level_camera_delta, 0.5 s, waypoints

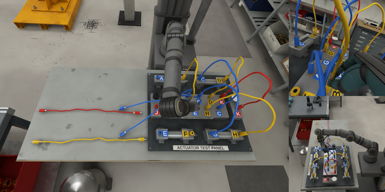R 223 555 240, 7 88 47, 99 0 -14, 0, tips 13 30 104, 14 45 105, 6 37 59. Base. Camera 1482, 5 89 44, 100 -5 0

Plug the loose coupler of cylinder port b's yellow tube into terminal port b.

R499511503500500500500t502524490i505476488m500500496 B500500500
